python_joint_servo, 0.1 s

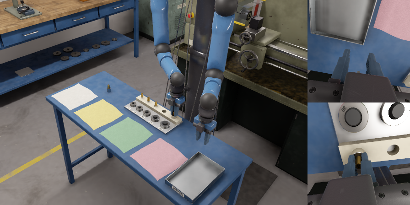R joints -54 12 84 -1 -96 54, 364 134 63, 0 0 -100, 0 -100 0, 13. L joints 26 14 95 1 -107 -26, 505 408 132, 0 0 -100, 0 -100 0, 36. Torso joints 816. Base. Camera 1488 921 1141, -62 -52 -59, -66 75 3
right.servo_j([-0.945, 0.214, 1.470, -0.026, -1.669, 0.940])
right.gripper.move(0.013)
left.servo_j([0.455, 0.247, 1.654, 0.011, -1.872, -0.451])
left.gripper.move(0.036)
torso.move(0.816)
base.move(0.000, 0.000, 0.000)

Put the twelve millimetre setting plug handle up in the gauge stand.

right.servo_j([-0.944, 0.215, 1.443, -0.025, -1.645, 0.939])
right.gripper.move(0.000)
left.servo_j([0.455, 0.249, 1.651, 0.011, -1.872, -0.451])
